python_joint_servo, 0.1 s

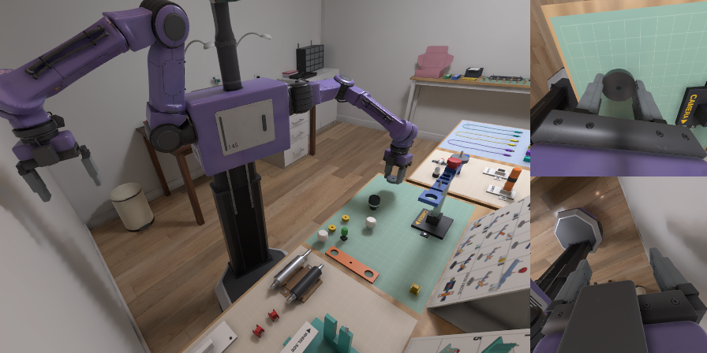R joints 170 -20 -71 128 41 -82 -55, 204 -487 397, 0 0 -100, 0 -100 0, 94. L joints 98 111 59 108 -77 -82 -67, 304 555 67, 0 0 -100, 100 0 0, 46. Torso joints 788. Base. Camera 850 -295 682, -77 36 -53, 48 87 -10
right.servo_j([2.964, -0.350, -1.245, 2.230, 0.708, -1.427, -0.955])
right.gripper.move(0.094)
left.servo_j([1.718, 1.939, 1.038, 1.890, -1.336, -1.438, -1.162])
left.gripper.move(0.046)
torso.move(0.788)
base.move(0.000, 0.000, 0.000)

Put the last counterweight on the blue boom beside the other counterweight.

right.servo_j([2.964, -0.349, -1.246, 2.230, 0.707, -1.426, -0.956])
left.servo_j([1.743, 1.888, 1.159, 1.849, -1.208, -1.611, -1.116])
left.gripper.move(0.035)
